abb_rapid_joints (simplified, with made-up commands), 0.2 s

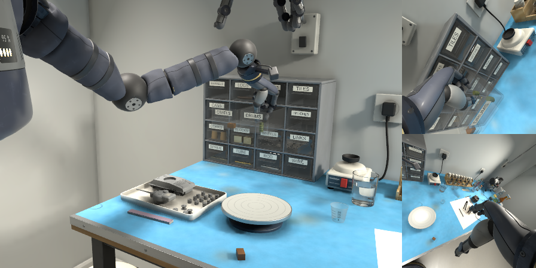R joints 115 6 -86 97 -101 94 -89, 477 87 426, 0 0 -100, 100 0 0, 96, tips 15 -12 123, 21 106 124, 4 106 125, -13 107 122, -28 104 102. L joints 45 37 -14 71 11 -77 18, 660 514 193, -4 25 -97, -91 -42 -7, 9, tips 15 -30 124, 16 -64 125, 7 -43 72, -10 -41 65, -22 -40 57. Torso joints 736. Camera 267 -512 376, 19 96 -21, 98 -20 1
T_ROB_R: MoveAbsJ [115.1,5.7,-86.5,97.0,-101.4,93.7,-89.4], v10, fine, tool0;
T_ROB_R: g_MoveTo 96.0;
T_ROB_R: Set_thumb [14.9,-12.0,123.1];
T_ROB_R: Set_index [21.1,105.6,124.2];
T_ROB_R: Set_middle [3.9,106.3,125.3];
T_ROB_R: Set_ring [-12.6,106.7,121.6];
T_ROB_R: Set_little [-28.2,104.3,102.2];
T_ROB_L: MoveAbsJ [44.9,36.7,-14.4,70.8,11.4,-77.4,17.7], v10, fine, tool0;
T_ROB_L: g_MoveTo 9.1;
T_ROB_L: Set_thumb [14.9,-29.8,124.5];
T_ROB_L: Set_index [15.6,-64.3,125.1];
T_ROB_L: Set_middle [6.5,-43.5,72.4];
T_ROB_L: Set_ring [-9.9,-41.3,64.6];
T_ROB_L: Set_little [-21.8,-39.7,57.1];
Set_torso [736.3];

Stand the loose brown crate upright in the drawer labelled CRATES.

T_ROB_L: MoveAbsJ [47.7,37.3,-14.2,72.5,12.1,-81.4,16.4], v200, fine, tool0;
T_ROB_L: g_MoveTo 8.9;
T_ROB_L: Set_thumb [15.0,-29.9,124.5];
T_ROB_L: Set_index [15.5,-64.2,125.0];
T_ROB_L: Set_middle [6.2,-43.7,74.0];
T_ROB_L: Set_ring [-9.9,-40.4,65.2];
T_ROB_L: Set_little [-20.8,-39.5,58.5];
